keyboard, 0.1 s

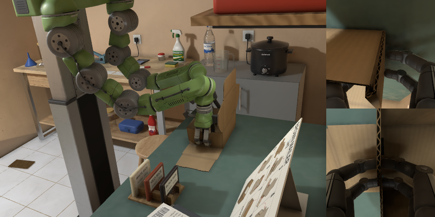R 116 655 1076, 1 100 0, 44 0 90, 0, tips 18 -8 130, 18 6 130, -18 8 129, -18 -7 130. L 189 654 1273, 29 91 -29, 48 12 87, 21, tips 19 16 131, 18 -21 130, -18 -19 130, -18 14 131. Base. Camera 672, -4 41 91, 100 9 0

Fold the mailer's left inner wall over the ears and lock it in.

L> x3 ring 0 -2 0
